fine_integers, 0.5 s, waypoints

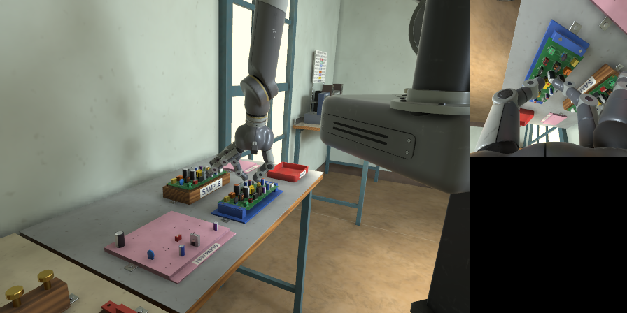R 540 160 111, 24 -2 -97, 36 93 7, 13, tips 0 -19 176, 30 125 157, 0 17 178, -30 125 157. Base. Camera -321 455 419, 93 -26 -26, -27 -96 1
53969,15997,11117,5373,28457,330,1288,0,-1905,17576,3034,12483,15688,0,1714,17795,-3034,12480,15691,0,0,0

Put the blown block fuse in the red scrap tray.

52398,16371,5458,8003,27735,70,1359,0,-1894,17589,3034,12489,15715,0,1750,17808,-3034,12488,15715,18,0,5
